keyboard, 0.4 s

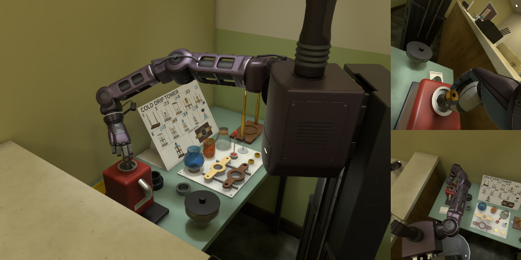R -230 608 881, 0 100 -1, 44 -1 -90, 21, tips 13 21 105, 20 55 106, 6 54 107, -8 34 55, -18 33 50. Base. Camera 860, 0 50 87, 100 0 0

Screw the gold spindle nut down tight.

> f1 w1 e30 x18 thumb 1 18 -5 index -1 -4 -2 middle -1 -5 -2 ring 0 0 -2 little 0 0 -2
